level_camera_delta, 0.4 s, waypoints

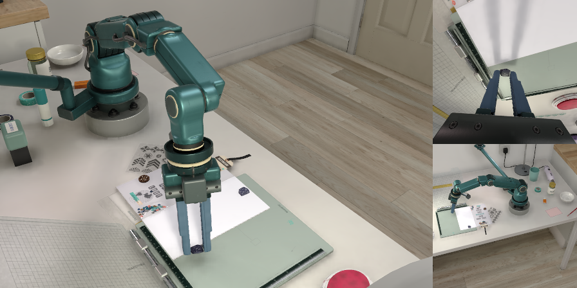R -30 532 456, 5 97 -22, 98 0 20, 20. Camera 1319, 0 59 80, 100 0 0

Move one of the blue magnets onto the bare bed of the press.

R515515488496489500492
